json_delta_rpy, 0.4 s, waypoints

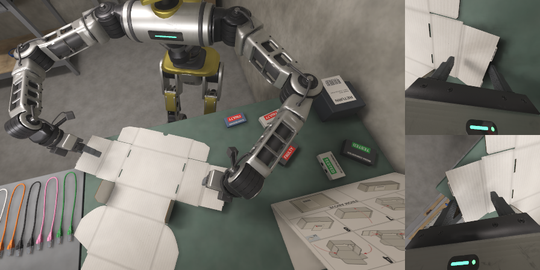R 493 -252 33, 2 31 -95, 7 95 31, 80. L 530 238 33, -2 -31 -95, 7 95 -31, 80. Base. Camera 612 254 641, -38 -15 -91, -19 98 -8

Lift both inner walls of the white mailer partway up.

{"right": {"position": {"x": 1.1, "y": 12.2, "z": 1.4}, "rotation": {"roll": 2.8, "pitch": -0.4, "yaw": -0.1}}, "left": {"position": {"x": -1.1, "y": -13.8, "z": 1.7}, "rotation": {"roll": -2.6, "pitch": 0.2, "yaw": 0.0}}, "base": {"forward": -0.1, "left": 0.0, "turn_left": 0.0}}
